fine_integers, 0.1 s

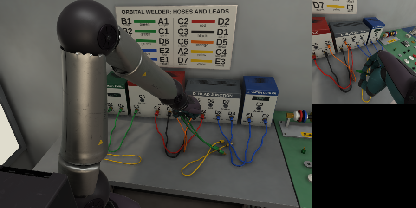R 508 -164 225, 30 28 -91, 67 -74 0, 0, tips 18 35 106, 19 51 109, 7 45 63, -10 43 56, -22 42 51. Base. Camera -269 -260 761, 83 21 -53, 21 -98 -5
50752,-16365,22528,-27340,-10581,-5864,0,1798,3478,10629,1913,5099,10853,685,4484,6285,-985,4293,5582,-2205,4162,5075,0,0,0

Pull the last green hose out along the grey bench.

52702,-19021,27075,-27335,-10591,-5867,8,1827,4067,10330,2108,4436,10428,680,4483,6345,-994,4311,5566,-2143,4180,5146,13,-6,0
